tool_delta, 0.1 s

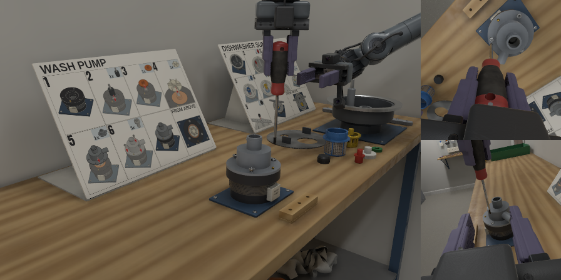R 235 157 941, -64 6 -77, -77 0 64, 46. L 131 111 789, 0 100 0, -100 0 3, 33. Base. Camera 374, 0 31 95, 100 0 0

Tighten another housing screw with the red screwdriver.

R500500500500500500500 L506505489500500444467 B500500500
